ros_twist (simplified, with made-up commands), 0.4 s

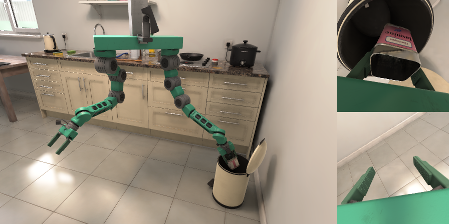R 321 -587 617, 39 -71 -59, -87 -48 0, 104. L 497 556 364, 25 43 -87, 10 88 47, 73. Base. Camera 1391 -312 1271, -85 33 -41, 35 93 2

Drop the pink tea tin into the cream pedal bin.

right_twist: {linear: {x: 0.000, y: 0.000, z: 0.000}, angular: {x: 0.00, y: 0.00, z: 0.00}}
right_gripper: {position: 0.104}
left_twist: {linear: {x: 0.000, y: 0.000, z: 0.000}, angular: {x: 0.00, y: 0.00, z: 0.00}}
left_gripper: {position: 0.104}
cmd_vel: {linear: {x: 0.000, y: 0.000}, angular: {z: 0.000}}
